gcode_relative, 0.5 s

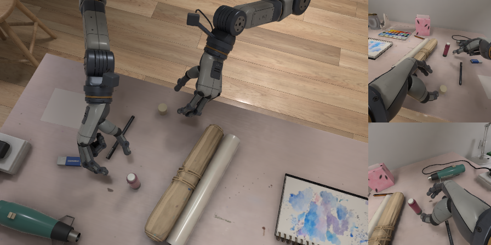R 648 -22 831, 38 64 -67, 86 -50 0, 52, tips 15 14 124, 24 80 125, 6 80 125, -10 40 66, -22 39 60. L 447 78 829, 32 -55 -77, -87 -49 -1, 52, tips 15 -13 124, 24 -80 125, 6 -80 125, -10 -40 66, -22 -39 60. Camera 794 177 1511, -39 -10 -92, -29 96 2

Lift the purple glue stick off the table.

T1 G91 G1 X17.5 Y31.1 Z-21.4 A0.5 B0.3 C0.0 S51.4
T2 G91 G1 X5.4 Y-28.9 Z-35.7 A0.4 B0.3 C0.0 S52.2
